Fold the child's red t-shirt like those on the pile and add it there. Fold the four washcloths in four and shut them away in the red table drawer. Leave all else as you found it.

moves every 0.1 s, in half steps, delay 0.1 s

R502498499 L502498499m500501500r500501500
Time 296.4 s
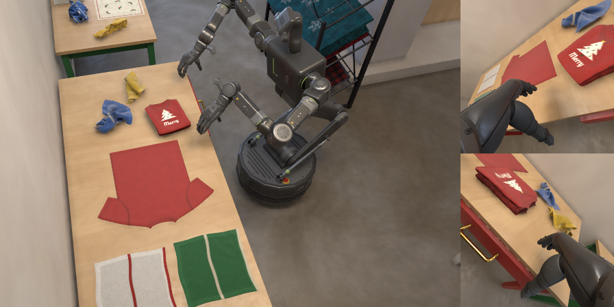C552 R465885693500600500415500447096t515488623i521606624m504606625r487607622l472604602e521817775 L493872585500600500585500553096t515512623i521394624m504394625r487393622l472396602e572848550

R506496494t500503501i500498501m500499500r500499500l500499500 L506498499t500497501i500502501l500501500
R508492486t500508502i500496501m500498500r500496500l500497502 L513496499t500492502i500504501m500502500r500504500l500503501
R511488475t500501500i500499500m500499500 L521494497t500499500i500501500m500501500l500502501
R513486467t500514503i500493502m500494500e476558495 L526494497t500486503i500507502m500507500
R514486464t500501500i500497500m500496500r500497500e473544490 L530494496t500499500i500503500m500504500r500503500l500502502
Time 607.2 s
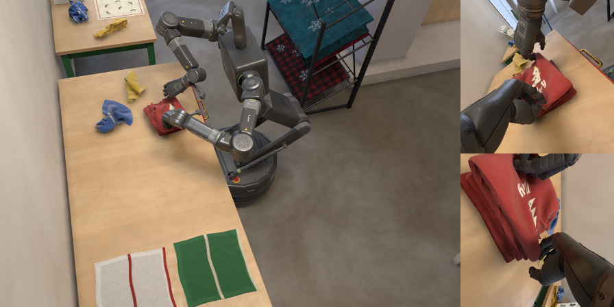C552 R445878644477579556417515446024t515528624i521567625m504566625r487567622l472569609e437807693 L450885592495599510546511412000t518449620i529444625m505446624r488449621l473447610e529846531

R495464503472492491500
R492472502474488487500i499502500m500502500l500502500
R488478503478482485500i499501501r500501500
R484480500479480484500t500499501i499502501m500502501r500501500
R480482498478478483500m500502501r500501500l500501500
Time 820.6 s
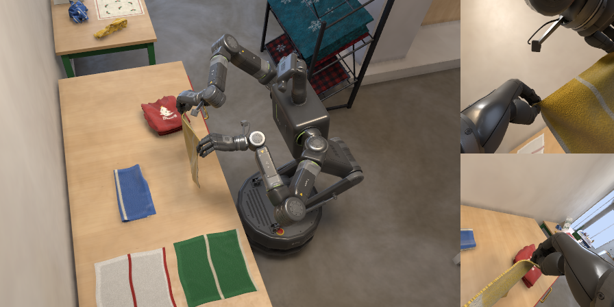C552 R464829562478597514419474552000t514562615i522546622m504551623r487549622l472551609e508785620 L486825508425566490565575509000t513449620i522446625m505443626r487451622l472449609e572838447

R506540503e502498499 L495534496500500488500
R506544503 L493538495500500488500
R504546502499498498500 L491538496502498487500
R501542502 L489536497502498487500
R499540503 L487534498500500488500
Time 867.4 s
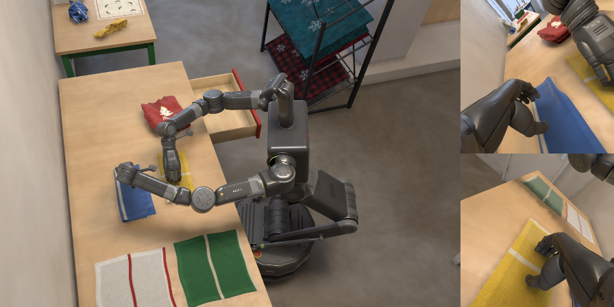C552 R457896527501600498526498404055t515512624i521582625m504581625r487582622l472584609e498856607 L411876504499600502534502406054t515488624i521419625m504419625r487418621l472416610e490841460

R502504503
R502502503
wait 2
Rt500504500i500498500r500495500l500496500
Rt500515499i500493500m500497500r500494500l500494500
Rt501525496i500487499m500494499
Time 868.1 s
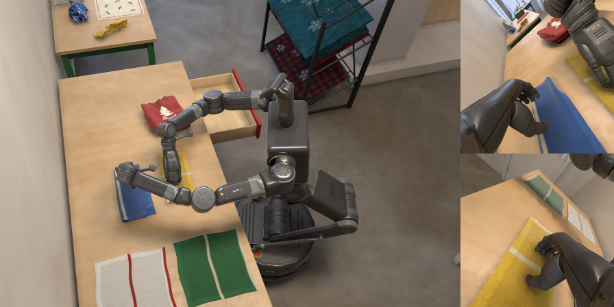C552 R457897527500600498526498404054t515512624i521582625m504582625r487581622l472583609e498856607 L412876504499600502534502406054t515488624i521419625m504419625r487418621l472416610e490841460

Rt502525495i500487498m500492499r500496500l501497500
Rt502520495i500487498m500491499r500494500l501494500
Rt500505499i500493499r500493500l500493500
Rt499498501i500497500m500496500
Rt499489503i500503501m500501501r500499500l499500500
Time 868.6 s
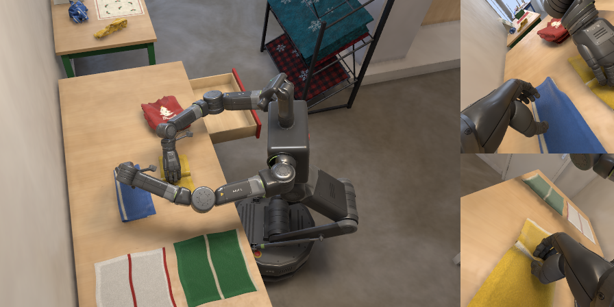C552 R457897527501600498526498404013t517540620i521566624m504571624r488572622l473574609e499856607 L411876504499600502534502406054t515488624i521419625m504419625r487418621l472416610e490841460

Rt499483504i500507502m500503502r500504500l500504500
Rt499483503i500508501m500504501r500505500l500505500
Rt499485502i500508501m500504501
R503500501t499489502i500506501m500504501
Rt499491501i500505501
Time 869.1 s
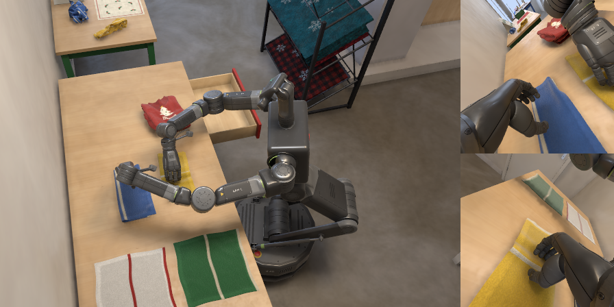C552 R457897528501600498526498404037t515521624i521573625m504574625r488574622l472576609e498856608 L412876504499600502534502406054t515488624i521419625m504419625r487418621l472416610e490841460

hold
Rt500503500i500498500m500499500r500496500l501496500
Rt501514498i500493499m500497499r500494500l501494500
Rt502524494i500487497m500494498
Rt503528492i500485497m500492498l500497500
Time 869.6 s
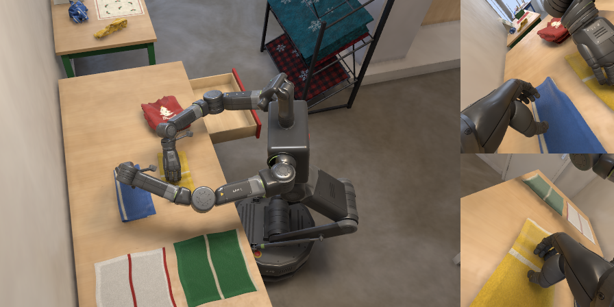C552 R457897528500600498526498404032t515525624i521571625m504573625r488570622l473572609e498856607 L411876504499600502534502406054t515488624i521419625m504419625r487418621l472416610e490841460

Rt503525490i500485496m500491498r500497500l500497500
Rt501512496i500491498r500496500l500496500
Ri499491498m500495500r500495500l500495500
Rt500502500i499493498m500497500r500496500l500496500
Rt501508498i499489497m500495500r500496500l500496500
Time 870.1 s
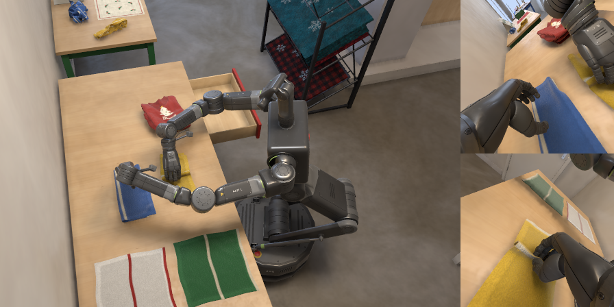C552 R457897527501600498526498404003t516546618i520563624m504564624r488564622l473566609e499856608 L411876504499600502534502406054t515488624i521419625m504419625r487418621l472416610e490841460

Rt501506499i500490497r500497500
Rt502515493i500484495m500493498l500498500
Rt502515493m500492498r500497500l500497500
Rt503519490i499481493m500491497
Rt503520490i499481493
Rt503521489i499480492m501491496r500498500l500498500
Ri500479492m501490496r500498500
Rt503521488r500498500l500498500
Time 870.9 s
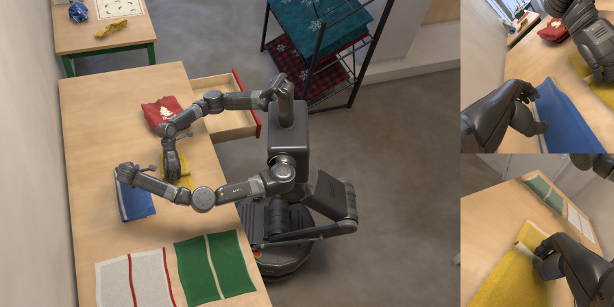C552 R457897527501600498526498404000t516547619i520563625m504562625r487559622l472560609e499856607 L412876504499600502534502406054t515488624i521419625m504419625r487418621l472416610e490841460

hold
Rt502522488i498478492r500498500
hold
Ri498478491m500489496l500499500
Rt502523487i498477491
Rr500499500l500499500
Rm500489495l500499500
Rt503524487r500499500
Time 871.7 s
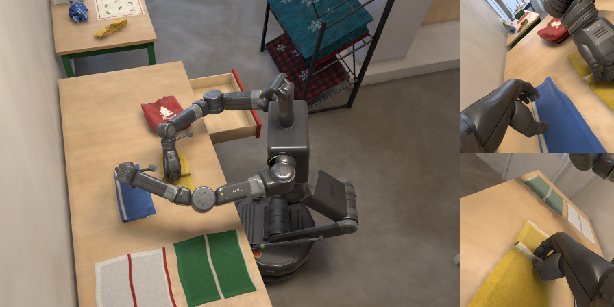C552 R457897527501600498526498404000t516547620i520562626m504561625r487556622l472557609e498856607 L412876504499600502534502406054t515488624i521419625m504419625r487418621l472416610e490841460

hold
Rm501489495r500499500l500499500
R501500502t504524486i500476490
R501496502m501488495
R501490502r500499499
R501482502
R503476501
R503472501
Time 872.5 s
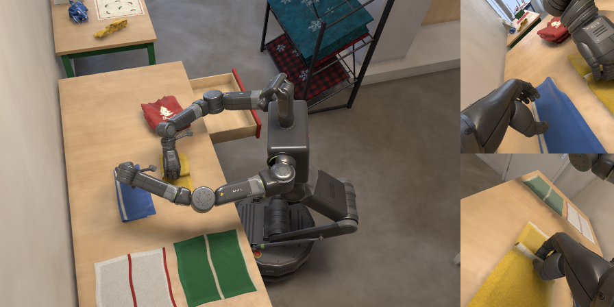C552 R457896528501600498526498404000t515547620i516562626m504560625r487554621l472556609e498855607 L411876504499600502534502406054t515488624i521419625m504419625r487418621l472416610e490841460

R503472501
R501472502e497480499
R503472501
R502472503
R504474502
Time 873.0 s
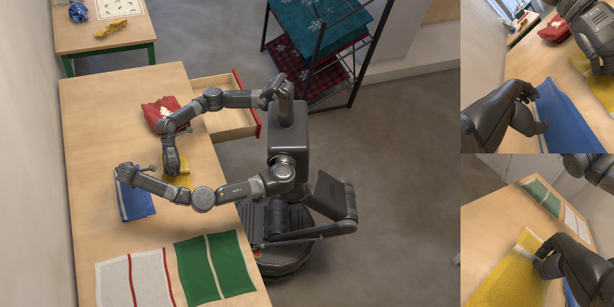C552 R456889527500600498526498404000t515547620i516562626m504560625r487554621l472556609e498851608 L411876504499600502534502406054t515488624i521419625m504419625r487418621l472416610e490841460

R501472502
R503472501
R503476501
R503482501
hold
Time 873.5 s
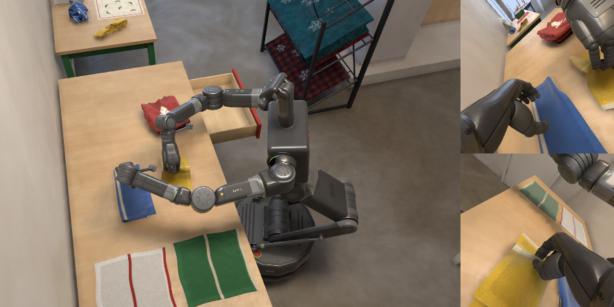C552 R457883527501600498526498404000t515547620i516562626m504560625r487554621l472556609e497848608 L411876504499600502534502406054t515488624i521419625m504419625r487418621l472416610e490841460

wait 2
R502496503
hold
R502492503 L503506501
R503488501 L503516501
R503482501 L500528500500502500500
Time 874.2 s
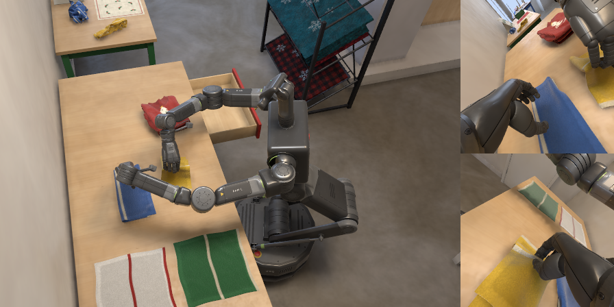C552 R457882528501600498526498404000t515547620i516562626m504560625r487554621l472556609e497848608 L411876504499600502534502406054t515488624i521419625m504419625r487418621l472416610e490841460

R503478501 L500534500
R501474502 L498536501500502500500
R503472501 L498536501498502501500
R504472502 L500532500498504501500
R504472502 L502532499
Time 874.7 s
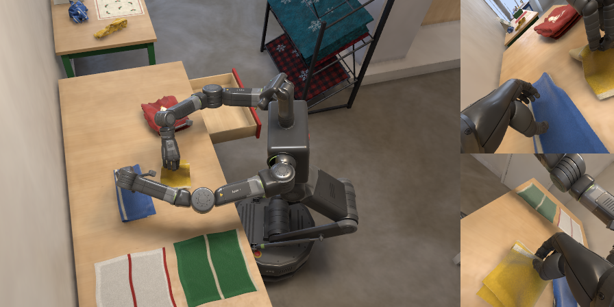C552 R457877527501600498526498404000t515547620i516562626m504560625r487554621l472556609e497845607 L410885504499600502532502405054t515488624i521419625m504419625r487418621l472416610e490845462

R501472502 L501528502500502500500
R501472502 L501524502500502500500
R504472502 L501522502
R504470502 L503518501500502500500
R503470501 L503516501
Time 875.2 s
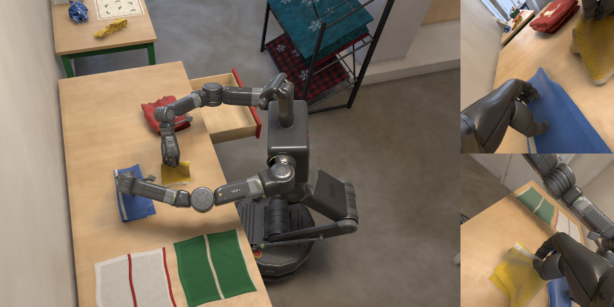C552 R457870528501600498526498404000t515547620i516562626m504560625r487554621l472556609e496841606 L410893504499600502530502405054t515488624i521419625m504419625r487418621l472416610e490848464

R503470501e498478497 L503512501501502502500
R503470501 L504512502e497500506
R501468502 L504510502e497500506
R501468502 L503506501e497496511
R504470502 L504506502e497502511
